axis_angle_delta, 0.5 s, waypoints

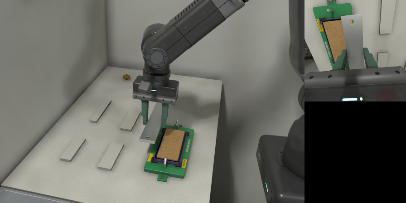R 478 -28 84, 0 0 -100, 99 -11 0, 39. Camera 401 703 566, 10 -86 -50, -99 -13 3

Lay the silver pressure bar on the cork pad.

position: -4.9 3.2 -1.8; rotation: 0.01 0.50 0.87 0.9; gripper: 2.6
